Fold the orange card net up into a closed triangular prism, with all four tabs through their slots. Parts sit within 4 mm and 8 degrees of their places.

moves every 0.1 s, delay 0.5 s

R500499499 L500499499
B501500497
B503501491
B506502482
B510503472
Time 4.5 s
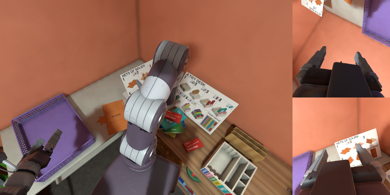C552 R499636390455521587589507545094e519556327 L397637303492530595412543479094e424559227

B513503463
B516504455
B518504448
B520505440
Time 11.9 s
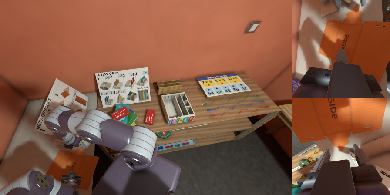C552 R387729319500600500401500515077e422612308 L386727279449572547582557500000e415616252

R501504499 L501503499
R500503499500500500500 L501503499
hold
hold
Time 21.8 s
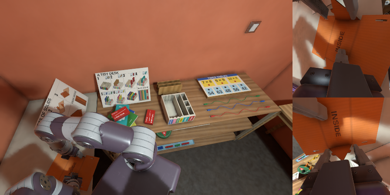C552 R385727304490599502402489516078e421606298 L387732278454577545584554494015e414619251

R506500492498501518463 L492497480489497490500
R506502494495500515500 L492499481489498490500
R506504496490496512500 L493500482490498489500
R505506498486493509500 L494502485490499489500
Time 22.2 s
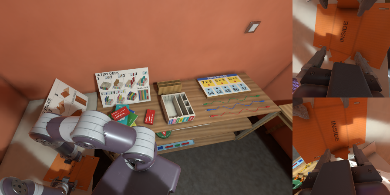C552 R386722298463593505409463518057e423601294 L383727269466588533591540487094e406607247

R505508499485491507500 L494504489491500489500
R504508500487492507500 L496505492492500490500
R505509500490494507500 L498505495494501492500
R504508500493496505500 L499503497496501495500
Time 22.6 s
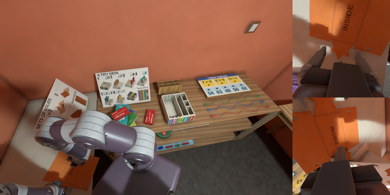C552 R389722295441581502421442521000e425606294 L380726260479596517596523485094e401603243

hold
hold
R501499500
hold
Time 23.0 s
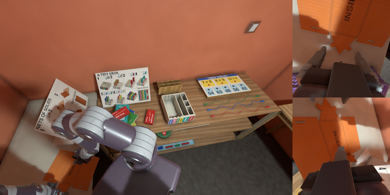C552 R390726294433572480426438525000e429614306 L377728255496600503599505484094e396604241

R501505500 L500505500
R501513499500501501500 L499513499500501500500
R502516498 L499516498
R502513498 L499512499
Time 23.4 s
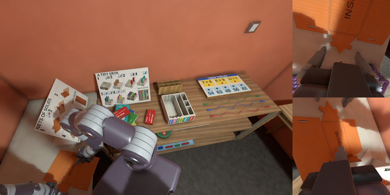C552 R391728294431567473428436526000e430619311 L377729254500600500599500483094e395606241

R501509499 L500507500500501501500
R501506500 L501504500
R502504499 L501504500
R501504500 L501504500
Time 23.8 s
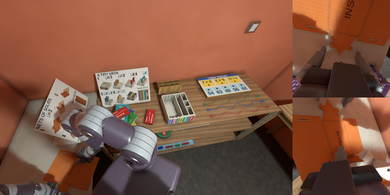C552 R391731294431567473428436527000e430622310 L376732254500600500598500482094e395609241

R501505500500501499500 L500503500
hold
hold
L501503499
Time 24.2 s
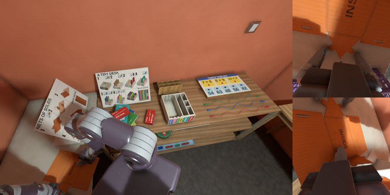C552 R392735293430566474428435527000e431627310 L376736254500600500598500481094e395613241

L501504499500500499497
hold
L501504499499500499497
hold
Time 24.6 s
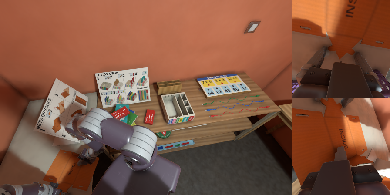C552 R391736294429566474429435527000e430628310 L375737255499600500598501481094e394615242

L502504499500500499497
hold
L502504499499500500497
hold
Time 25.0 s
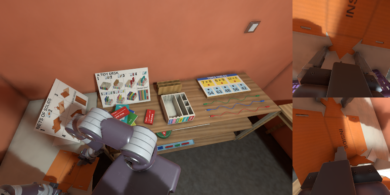C552 R391736294429566474429435527000e430628310 L375737255499600500598501481090e394615242

hold
L501502499
L501500500
L502499500
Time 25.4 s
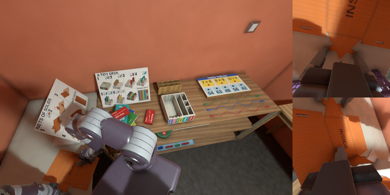C552 R391736294429566474429435527000e430628310 L375737255499600500598501481086e394615242

L502497501
L502495502
L502495503
L502495504
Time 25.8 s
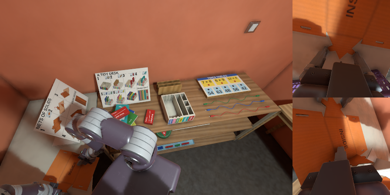C552 R391736294429566474429435527000e430628310 L375737255499600500598501482086e394614242

L502494505
L502494506
L502495506
L502494507
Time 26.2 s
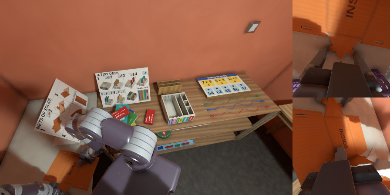C552 R391736294430566474429435527000e431628310 L376736255499600499598501482086e395614242

L502493509
L503491511
L503490513
L504490516
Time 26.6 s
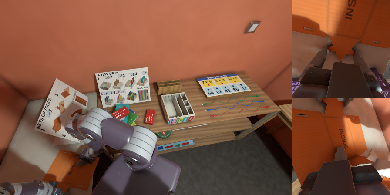C552 R391736294430566474429435527000e431628311 L376734256499600499598501482086e395612243

L505490520
L505493523
L506498524
L506504524
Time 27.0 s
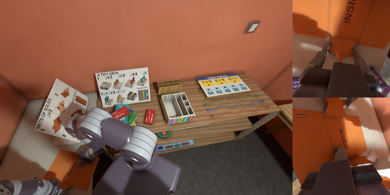C552 R391736294430566474429435527000e431628311 L376731259499600499598500482086e396609245

L506509522
L505513519
L505517516
L504517511
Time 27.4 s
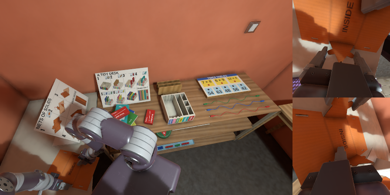C552 R391736294430566474429435527000e430628310 L377727266499600499598500482086e399606249

L503515506
L502512502
L502508500
L501505499
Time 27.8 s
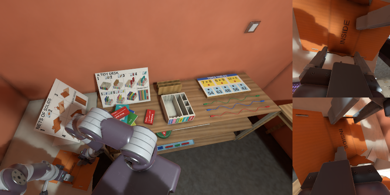C552 R391736294430566474429435527000e430628310 L379729276499600499598500482086e402611253

hold
hold
hold
hold
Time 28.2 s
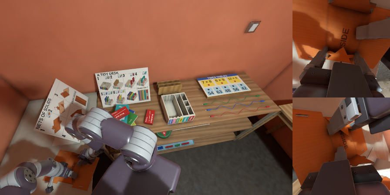C552 R391736294430566474429435527000e431628310 L380736280499600500598501481086e403618255

hold
hold
hold
hold
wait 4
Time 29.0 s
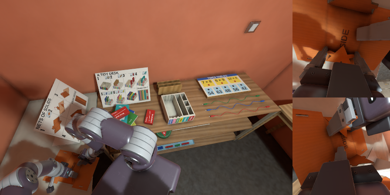C552 R391736294430566474429435527000e430628310 L380737280499600500598501481085e403619255

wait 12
L501499497
L501493495
L500486493
L499484489
L499484487
L498487484
L498489483
L497493484
L497496486
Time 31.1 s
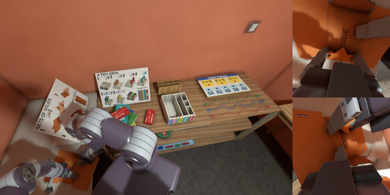C552 R391736294430566474429435527000e431628310 L380734278499600500598501481086e403615254

L498497491
L499498497500500500500
L500499500
hold
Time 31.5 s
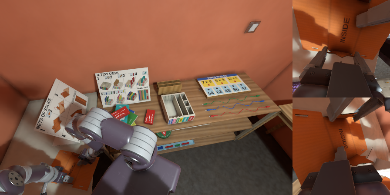C552 R391736294430566474429435527000e431628310 L379728272499600500598501481086e401608251

hold
L500499499
hold
hold
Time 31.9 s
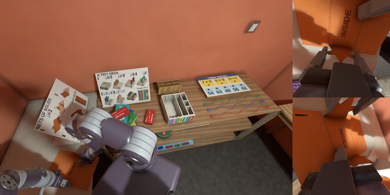C552 R391736294430566474429435527000e431628310 L378727268500600500598500481086e399607249

hold
L500498499
hold
hold
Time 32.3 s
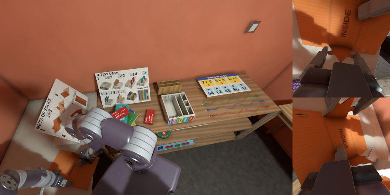C552 R391736294430566474429435527000e431628310 L378727268500600500598500481086e399607249

hold
L500499501
hold
L500499502
hold
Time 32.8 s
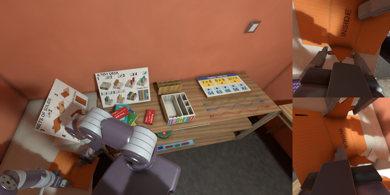C552 R391736294430566474429435527000e431628310 L378727268500600500598500481085e399606249

hold
hold
hold
L501499500500500500509
hold
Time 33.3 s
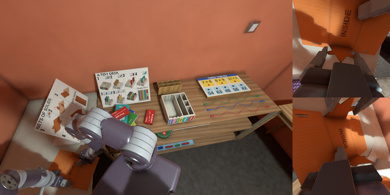C552 R391736294430566474429435527000e431628310 L378727268500600500598500481086e399607249

L501499499
hold
L500493501
L499482504
L494474512501500500500
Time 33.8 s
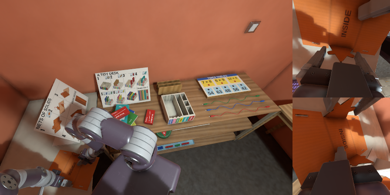C552 R391736294430566474429435527000e431628310 L378727269500600500598500481094e400607249

L488472522
L483477531505500498500
L479487538510500496500
L476499540513500496500
L475508539514499496500
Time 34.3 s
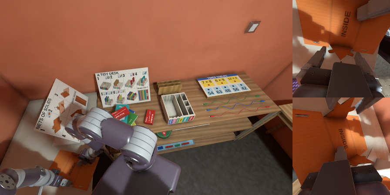C552 R391736294430566474429435527000e431628310 L378723269499600500598501481094e400603249

L477517535514499496500
L479527529514500496500
L483530520513500497500
L488528511510500498500
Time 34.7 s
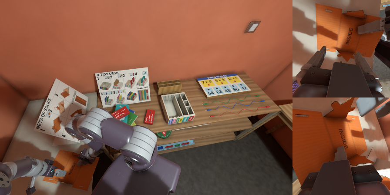C552 R391736294430566474429435527000e430628310 L371714282502600508598499481094e399601250

L493520505507499500500
hold
hold
L500500500501500500500
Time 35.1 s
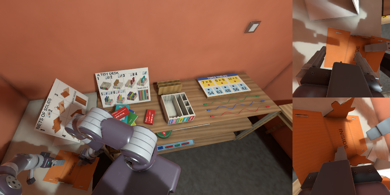C552 R391736294430566474429435527000e431628310 L361721297509596526598496481094e395620249

hold
hold
L501507499
L502514499500499500500
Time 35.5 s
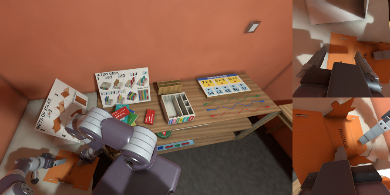C552 R391736294430566474429435527000e431628310 L357730300511593535598496481094e395635246

L502512499
L501507500
L501505500
L501504500500500500500
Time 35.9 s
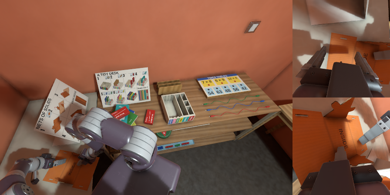C552 R391736294430566474429435527000e431628310 L357730300511593536598496481094e395635246

L505502499
L509501498
L508501498
hold
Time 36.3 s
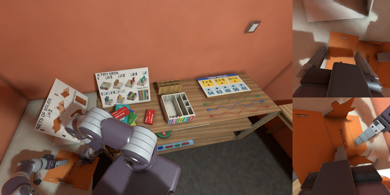C552 R391736294430566474429435527000e431628310 L358735300511593536598496482094e396641245

hold
R501504499 L507501499
L507502499
hold
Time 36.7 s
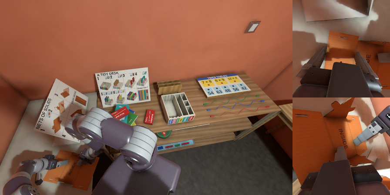C552 R391736294430566474429435527000e431628310 L358735300509593537598497482094e396640245

hold
hold
L507500499
L507497498
L507494498
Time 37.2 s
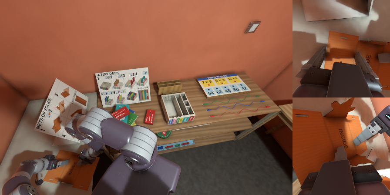C552 R392736294430566474429435527000e431628310 L359736300509593536598498482094e397640245

L508493499
L508491499
L509488499
L510484498
L513481497
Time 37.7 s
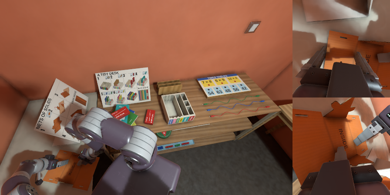C552 R392736294430566474429435527000e431628310 L359735300509593536598498482094e397638245

L516479497
L520478497499501498477
L522479496
L524482495500501497460
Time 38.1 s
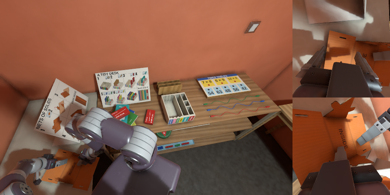C552 R392736294430566474429435527000e431628310 L360730300509593536598498482094e396632246

L523487495500500498460
L522493496499500498473
L514497497
hold
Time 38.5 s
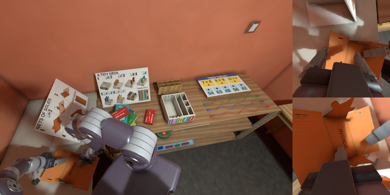C552 R391736294429566474429435527000e431628310 L364719299508593536598498482073e396618247

hold
hold
L502499500
L504499499
